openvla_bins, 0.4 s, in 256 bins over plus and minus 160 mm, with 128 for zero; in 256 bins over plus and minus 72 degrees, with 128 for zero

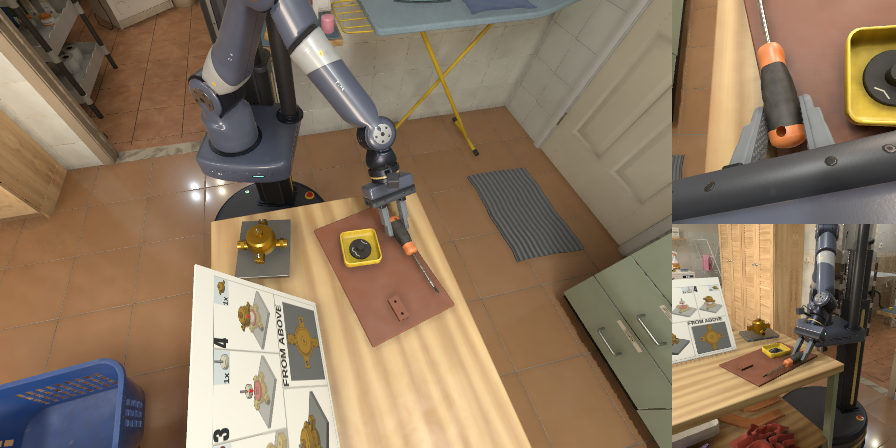R 146 8 732, 27 90 34, -90 36 -23, 33. Base. Camera 1507, 0 -54 -84

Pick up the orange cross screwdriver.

121 111 102 142 123 132 65 128 128 128
